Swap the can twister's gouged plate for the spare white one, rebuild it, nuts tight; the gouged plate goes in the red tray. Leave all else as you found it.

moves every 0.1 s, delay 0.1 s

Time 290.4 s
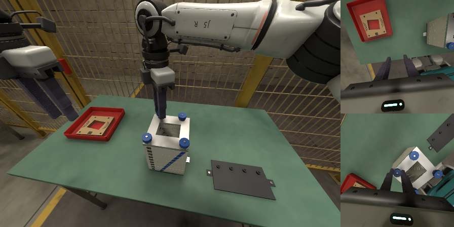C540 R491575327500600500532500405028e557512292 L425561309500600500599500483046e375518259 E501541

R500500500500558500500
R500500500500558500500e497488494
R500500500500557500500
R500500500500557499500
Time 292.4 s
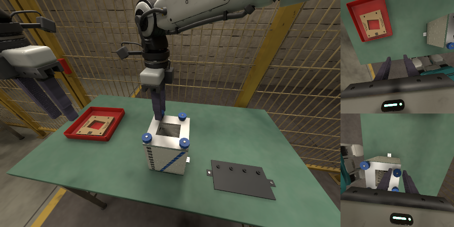C540 R491575327500600500521500598039e546493278 L425561309500600500599500483046e375518259 E501541

R500500500500496500500
R500500500500476500500
R500500500500454500500
R501501500500444500500
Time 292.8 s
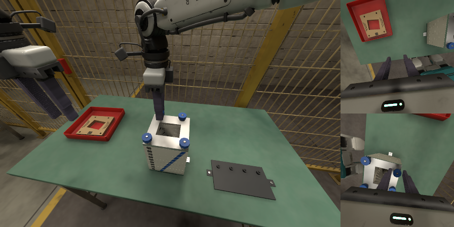C540 R491575327500600500496500600039e547494279 L425561309500600500599500483046e375518259 E501541

R501500500500443500500
R500500500500443500500
R500500501500442500500
R500500500500442500500
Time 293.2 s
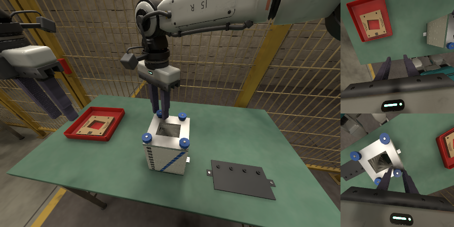C540 R491575327500600500422500562039e552498283 L425561309500600500599500483046e375518259 E501541

R500500500500443500500e505509506
R500500500500443500500
R499500500500442500500
R500500500500442500500
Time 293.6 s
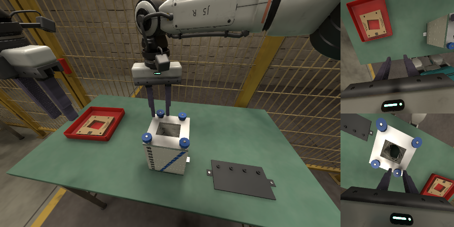C540 R491574327500600500402500480039e554503287 L425561309500600500599500483046e375518259 E501541

R500501500500443500500
R500501500500443500500
R500500500500442500500e503507504
R500500500500442500500
